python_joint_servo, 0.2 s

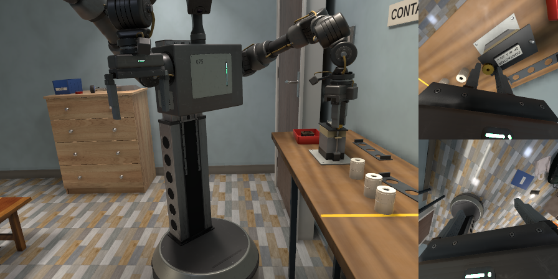R joints -23 136 20 106 -66 37 131, 448 -472 1064, 0 0 -100, 0 -100 0, 110. L joints 111 6 -115 70 -76 27 153, 613 114 954, 0 0 -100, 0 100 0, 32. Torso joints 660. Base. Camera 1037 -747 1160, -76 60 -27, 63 78 -5
right.servo_j([-0.394, 2.371, 0.341, 1.848, -1.157, 0.640, 2.288])
right.gripper.move(0.110)
left.servo_j([1.936, 0.102, -2.015, 1.215, -1.320, 0.477, 2.666])
left.gripper.move(0.032)
torso.move(0.660)
base.move(0.000, 0.000, 0.000)

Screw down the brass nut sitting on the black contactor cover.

left.servo_j([1.935, 0.100, -2.015, 1.211, -1.321, 0.478, 2.665])
left.gripper.move(0.000)
